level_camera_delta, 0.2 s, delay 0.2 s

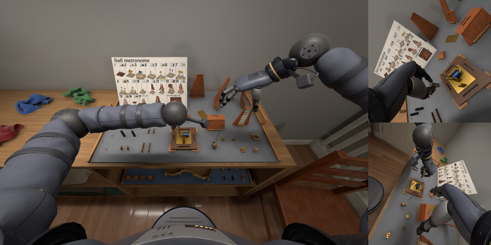R 200 323 348, 0 100 0, -97 0 25, 96, tips 15 -12 123, 21 106 124, 4 106 125, -13 107 122, -28 104 102. L -48 454 364, -26 96 5, -13 2 -99, 1, tips 16 -36 124, 16 -59 125, 6 -45 64, -10 -42 57, -22 -42 52. Base. Head 0 50. Camera 1410, 0 77 64, 100 0 0

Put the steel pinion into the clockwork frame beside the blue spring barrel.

R500500500500500500500t500500500i500500500r500500500l500500500 L531514505501494500499t500492498i501506498m500500501r500500500l500500500 B500500500 E501500
